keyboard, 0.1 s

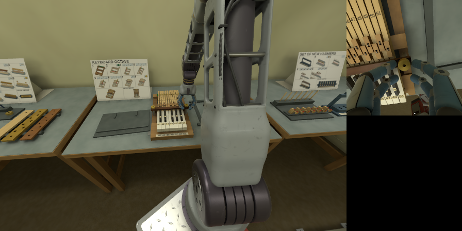R 82 443 571, 0 100 -7, 100 0 -8, 32, tips 18 -24 147, 18 24 147, -18 21 146, -18 -21 146. Base. Head -35 43. Camera 542, 0 68 74, 100 0 0

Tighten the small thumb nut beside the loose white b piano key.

> d3 w1 q13 x1 middle 0 1 1
